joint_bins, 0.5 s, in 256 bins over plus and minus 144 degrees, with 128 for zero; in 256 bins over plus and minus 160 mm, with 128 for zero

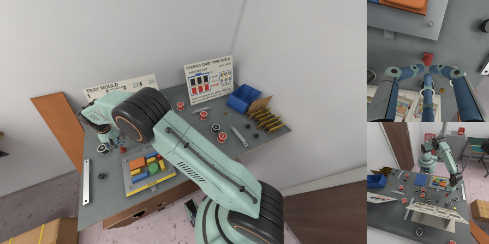R joints -36 49 68 -6 57 -31, 491 375 900, 0 0 -100, 33 94 0, 12, tips 0 -18 144, 11 6 143, -11 6 143. Torso joints 278. Base. Head -25 52. Camera 41 178 1521, 56 -26 -79, -42 -91 0

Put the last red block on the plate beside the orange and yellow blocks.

128 128 129 128 127 127 53 128 128 128 128 128 128 128 128 128 128 128 128 128 128 128
